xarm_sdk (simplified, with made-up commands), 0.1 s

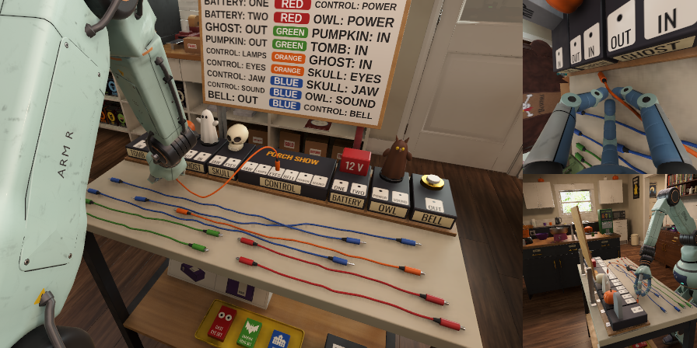R 499 268 36, 46 55 -69, -46 -52 -72, 8, tips 0 -11 147, 10 6 147, -12 7 147. Base. Camera -41 -224 491, 77 30 -56, 36 -93 0
arm.set_servo_cartesian([499.3, 268.1, 36.4, -133.9, 1.0, -40.6])
arm.set_gripper_position(50)
arm.move_thumb(0.0, -11.4, 146.6)
arm.move_index(10.0, 5.9, 146.6)
arm.move_middle(-11.8, 6.9, 146.6)
base.move(0.0, 0.0, 0.0)

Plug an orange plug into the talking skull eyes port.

arm.set_servo_cartesian([496.4, 268.1, 39.9, -134.2, 0.8, -39.8])
arm.set_gripper_position(0)
arm.move_thumb(0.0, -6.5, 146.6)
arm.move_index(6.5, 3.7, 146.5)
arm.move_middle(-7.8, 3.9, 146.6)
base.move(0.1, -0.1, 0.0)
